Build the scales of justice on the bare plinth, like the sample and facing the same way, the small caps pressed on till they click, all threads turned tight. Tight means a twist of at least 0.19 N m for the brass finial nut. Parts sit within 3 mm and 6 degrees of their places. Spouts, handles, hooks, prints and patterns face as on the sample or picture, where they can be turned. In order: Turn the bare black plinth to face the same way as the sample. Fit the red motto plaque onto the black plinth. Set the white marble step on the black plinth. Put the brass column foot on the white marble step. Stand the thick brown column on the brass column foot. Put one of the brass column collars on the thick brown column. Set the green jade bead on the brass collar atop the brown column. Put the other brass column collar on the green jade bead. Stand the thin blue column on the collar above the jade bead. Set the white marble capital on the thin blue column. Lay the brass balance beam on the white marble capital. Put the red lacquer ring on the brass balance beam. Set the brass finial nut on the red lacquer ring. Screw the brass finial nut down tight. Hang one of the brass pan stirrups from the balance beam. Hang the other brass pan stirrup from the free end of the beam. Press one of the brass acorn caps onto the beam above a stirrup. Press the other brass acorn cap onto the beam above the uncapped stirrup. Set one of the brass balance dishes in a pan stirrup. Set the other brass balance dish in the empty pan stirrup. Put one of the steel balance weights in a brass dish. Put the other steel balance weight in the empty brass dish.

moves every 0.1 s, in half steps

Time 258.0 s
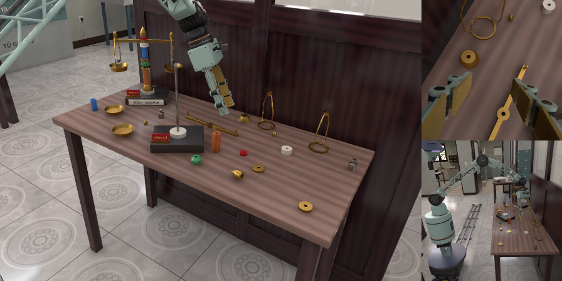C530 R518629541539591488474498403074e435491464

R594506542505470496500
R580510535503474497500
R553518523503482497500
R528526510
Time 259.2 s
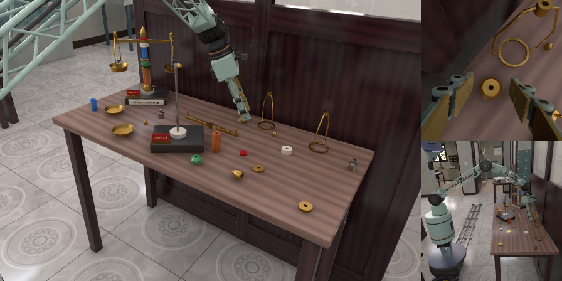C530 R535638549542591497493500400068e445503466

R500520500
hold
hold
hold
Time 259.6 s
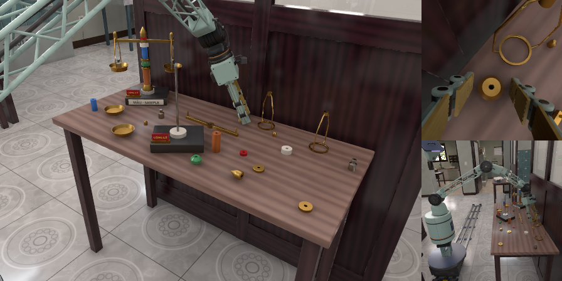C530 R535642549542591497493500400068e445504466

R500500500500500500476
R500500500
hold
hold
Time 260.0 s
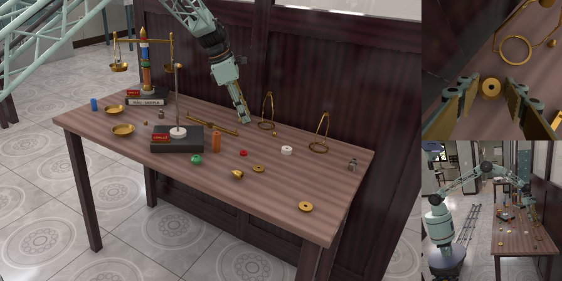C530 R535642549542591497493500400048e445504466

hold
R500500500500500500496
hold
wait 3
R497482499
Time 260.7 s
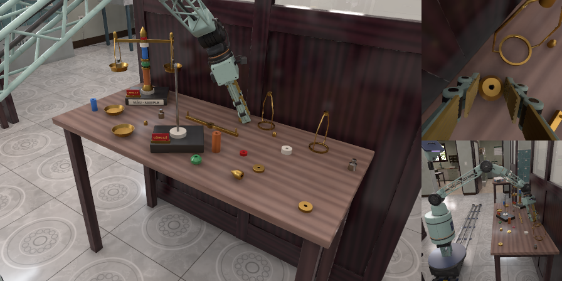C530 R535642549542591497493500400046e445504466

R494460496
R481432486500498500500
R466416476498496501500
R449408463498494501500
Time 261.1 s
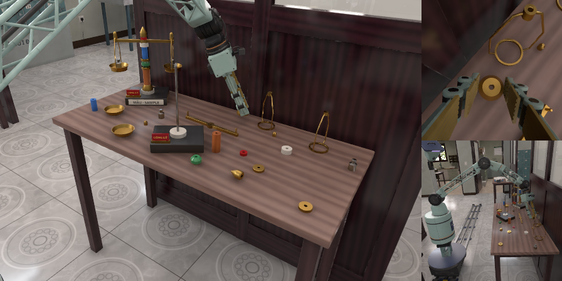C530 R531631546542591498495500400046e441494462

R442408455496492502500
R438410452496492502500
R438412452494494502500
R436412451494494502500
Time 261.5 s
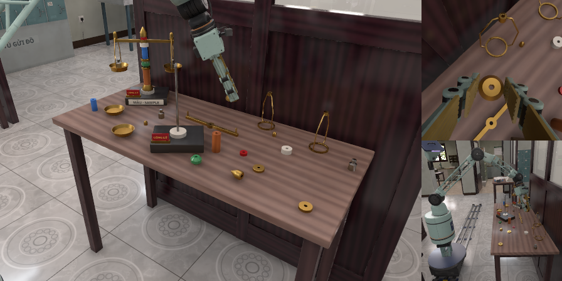C530 R519612537543590501501500400046e431473451

R436414451495494504500
R433414450495494504500
R432418448494494502500
R431418447494494502500
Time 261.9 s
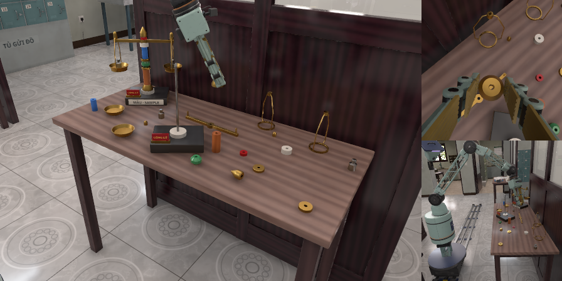C530 R505595527543590502507499400046e419456437

R430420447496494502500
R427426446495494504500
R424426443494492502500
R425428443494492502500
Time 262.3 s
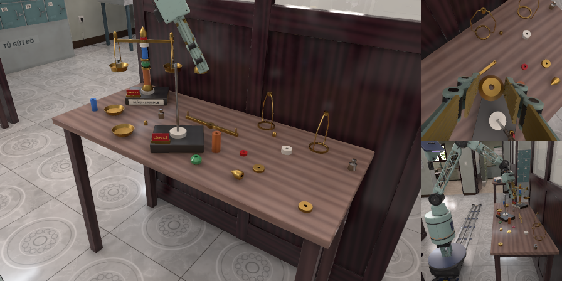C530 R490579516543590504513498401046e407442422

R425430443494494502500
R429438446495494504500
R436452451495494504500
R456484469
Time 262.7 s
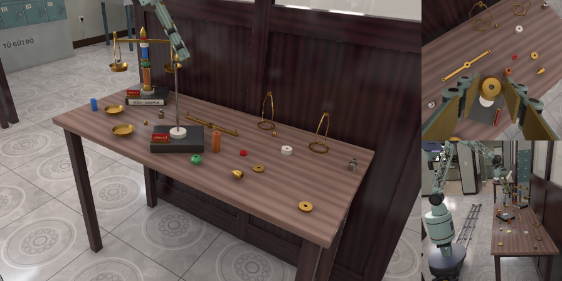C530 R475567504543590505519496402046e396432407

R478514485
R495522498
R499508498498500501500
hold
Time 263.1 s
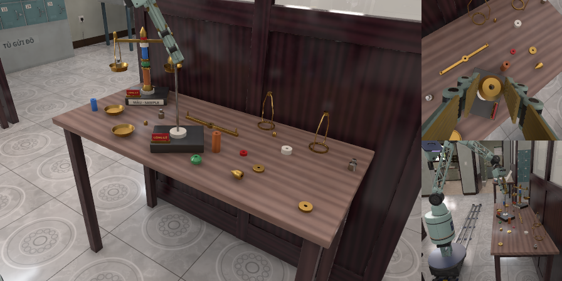C530 R472569502542591503519495402046e395432407

R500498500
hold
R501500502
R501504502
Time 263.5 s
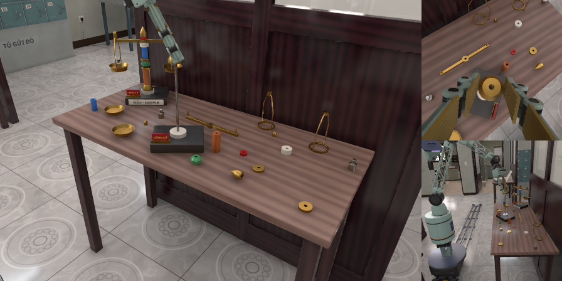C530 R472569503542591504519495402046e395432407

R501508502
R500508500
R500510500
R498510501501500502500
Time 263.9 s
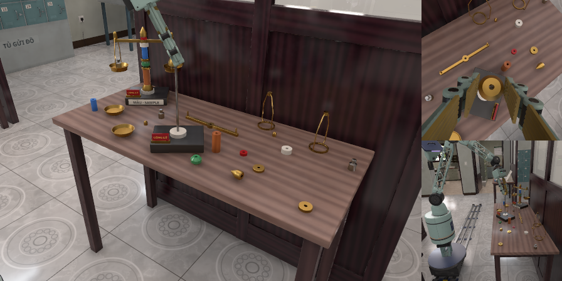C530 R472571503542591504519495402046e396432408

R498510501
R500508500
R500508500504500500500
R501508497507500501500
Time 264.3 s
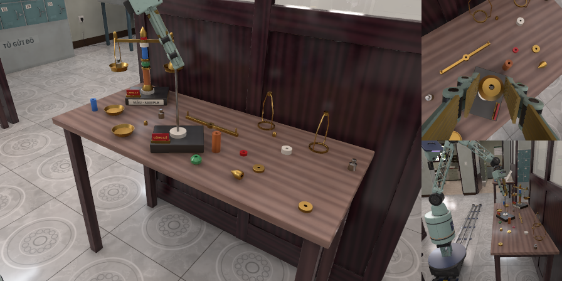C530 R472574502541591506519498402046e396433408

R501504497507500501500
hold
hold
hold
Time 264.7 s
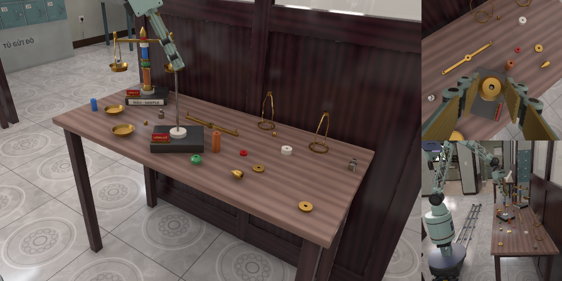C530 R472574502541591508519500402046e396432406

R498516501
R500538500
R500564500
R500578500
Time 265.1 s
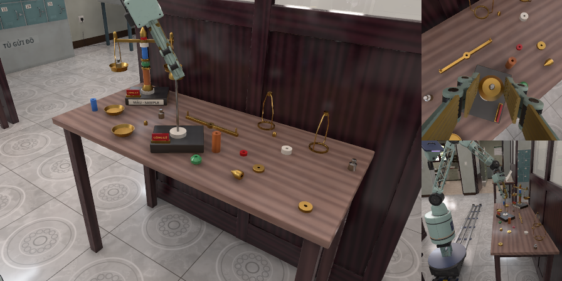C530 R473583502541591507519500402047e398434410

R500590500
R500596500
R497596499500500500505
R498596501
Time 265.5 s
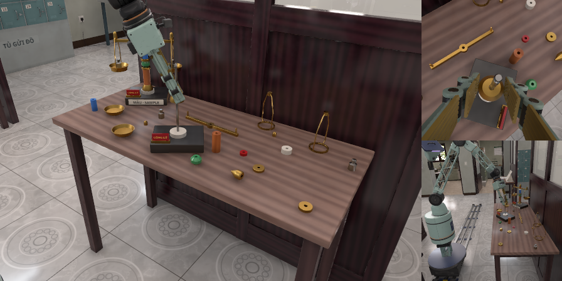C530 R472604502541591507519499402046e403440421

R500596500
R500594500
R499586498
R499574498
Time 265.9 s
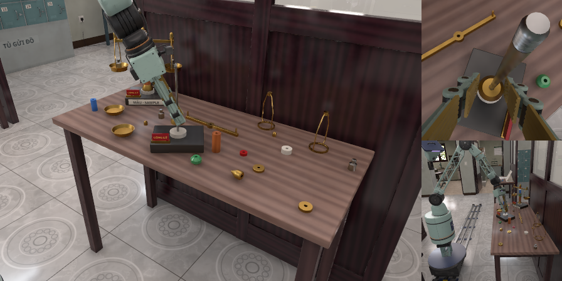C530 R473623502541591508519500402046e408449433

R497554499
R497536499
R500516500
hold
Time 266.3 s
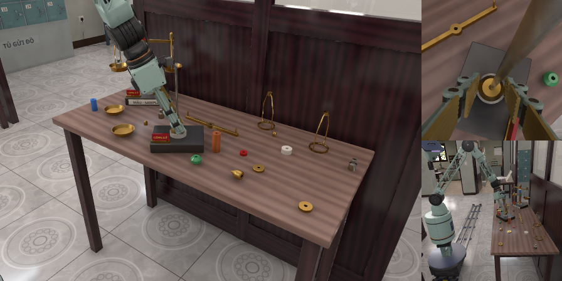C530 R472630502541591507519500402046e411454438

hold
R499500498500500500518
hold
hold
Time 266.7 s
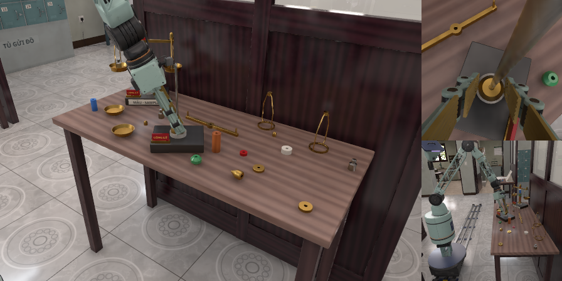C530 R472630502541591508519500402054e411454438

hold
hold
hold
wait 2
R493486499
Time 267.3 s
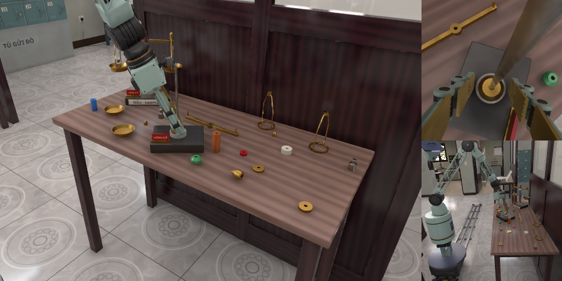C530 R472630502541591507519499402065e411454438

R487466499501500502500
R482438499499498503500
R490424502500496504500
R512430512498494510500
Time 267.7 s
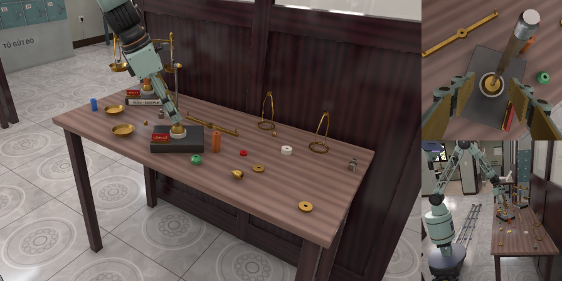C530 R470617502539592509521500402065e407447431

R539444520497494512500
R556456528496492517500
R564458523496490517500
R572466521495488519500
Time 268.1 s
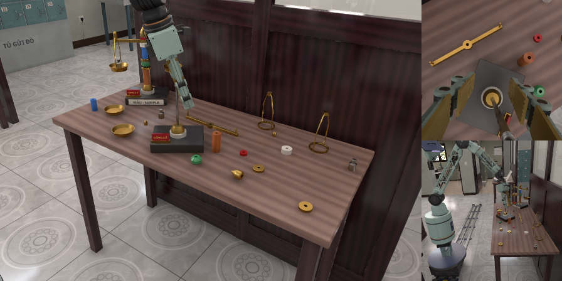C530 R481607507528596507527499404065e413446426

R579484506493486520500
R587506480493484525500
R584532453493484525500
R572550434494484522500
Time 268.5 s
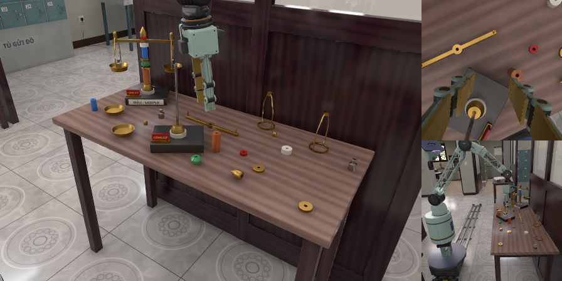C530 R498610502509600504537500407065e429453425

R553556431494488516500
R542558436493490514500
R529552455493492509500
R516542476
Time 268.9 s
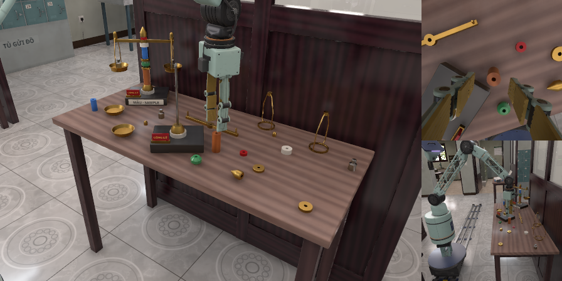C530 R506621490499600500544501410065e443460425

R504526494
R501512497
hold
R500498500500500500500
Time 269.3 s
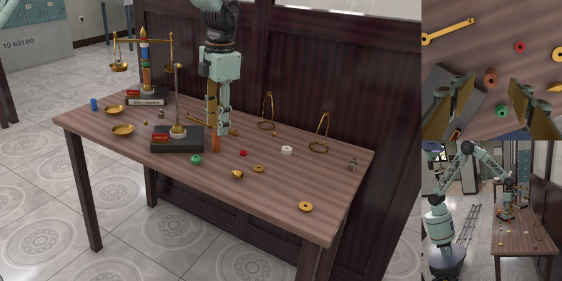C530 R506623490500600500544500410065e445461426

hold
R500500500500500500485
R500510500
R500530500
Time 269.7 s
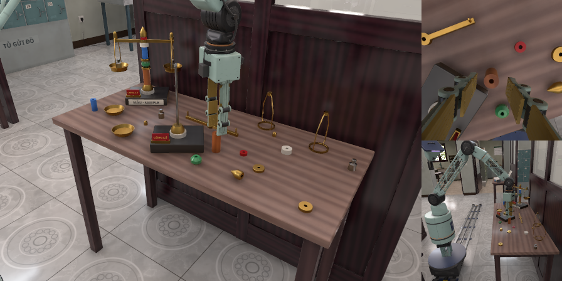C530 R506623490500600500544500410056e445461426

R501542502
R498540501
R498528501
hold
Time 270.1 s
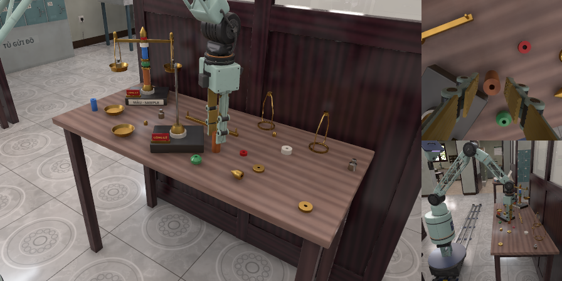C530 R506632490500600500544500410050e447465429

hold
R500498500
hold
R500500500500500500476
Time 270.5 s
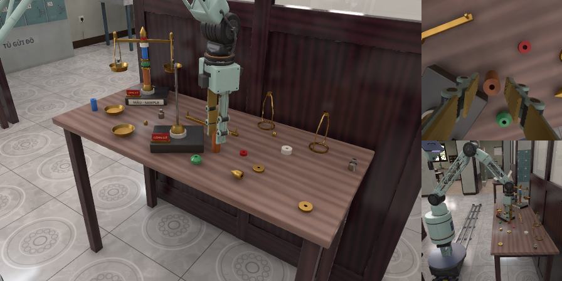C530 R506632490500600500544500410050e447465429

hold
hold
hold
hold
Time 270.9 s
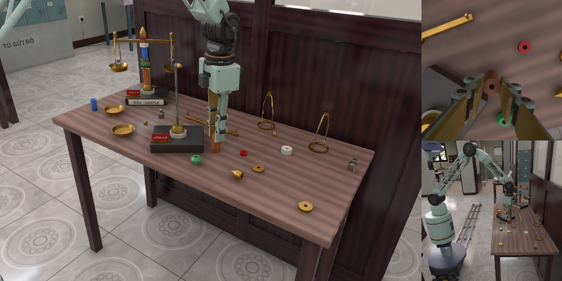C530 R506632490500600500544500410029e447465429

hold
R500500500500500500495
hold
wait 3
R500482500
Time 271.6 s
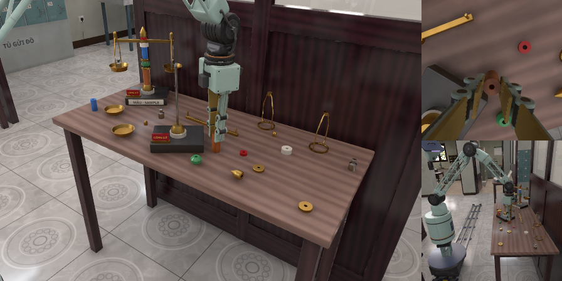C530 R506632490500600500544500410028e447465429

R498460501500498500500
R491430504500494500500
R482414508498490501500
R472398510497484499500
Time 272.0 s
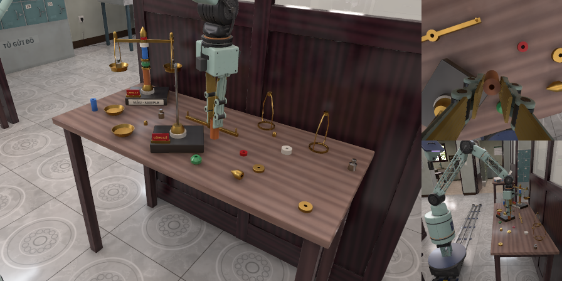C530 R503616491500600500549500413028e442459425

R466392512497480499500
R463390511496480502500
R466390512496478502500
R467392514496478502500
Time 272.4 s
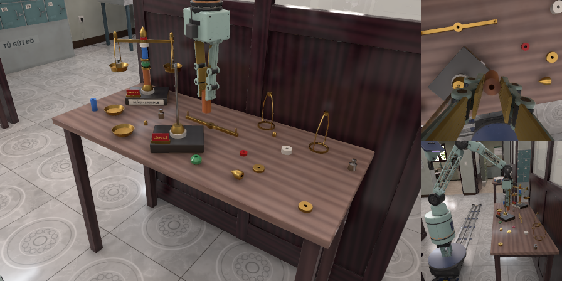C530 R496593494502600499562498421028e430449418

R462392514498478501500
R459394515498480501500
R451398519498480501500
R444404522496478502500
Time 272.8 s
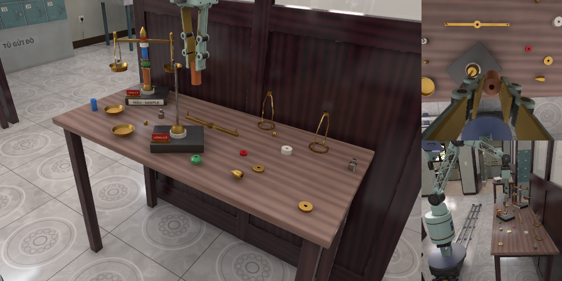C530 R488574497503600499571497430028e420441412

R436410523496478502500
R437420525498480501500
R438436522498482501500
R457476516498488501500
